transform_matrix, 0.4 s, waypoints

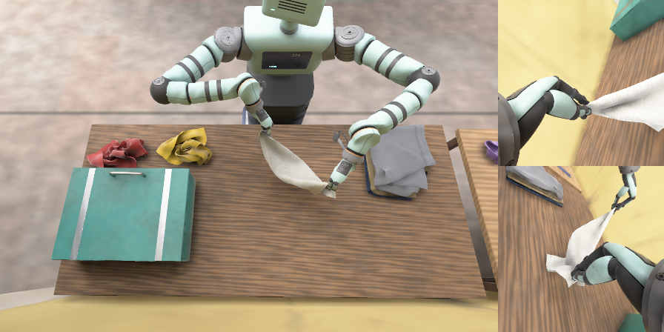R 389 -82 192, 1 0 -100, 78 63 1, 0, tips 12 36 104, 17 37 103, 3 46 106. L 640 137 260, 31 0 -95, -78 57 -26, 0, tips 14 -34 105, 18 -46 107, 4 -29 101. Base. Camera 872 -132 1135, -33 -1 -94, -1 100 -1
right matrix: -0.627 0.779 0.010 0.389 0.779 0.627 -0.003 -0.082 -0.009 0.006 -1.000 0.192; gripper: 0.000; thumb: 0.012 0.036 0.104; index: 0.017 0.037 0.103; middle: 0.003 0.046 0.106
left matrix: -0.543 -0.779 0.314 0.640 -0.820 0.573 0.002 0.137 -0.181 -0.257 -0.949 0.260; gripper: 0.000; thumb: 0.014 -0.034 0.105; index: 0.018 -0.046 0.107; middle: 0.004 -0.029 0.101
base: 0.000 0.000 0.000

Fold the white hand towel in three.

right matrix: -0.731 0.681 0.043 0.403 0.681 0.732 -0.006 -0.121 -0.035 0.025 -0.999 0.238; thumb: 0.017 0.070 0.084; index: 0.015 0.020 0.094; middle: 0.004 0.032 0.098
left matrix: -0.529 -0.814 0.240 0.601 -0.839 0.545 0.001 0.167 -0.131 -0.200 -0.971 0.278; thumb: 0.018 -0.069 0.085; index: 0.015 -0.020 0.093; middle: 0.004 -0.027 0.099
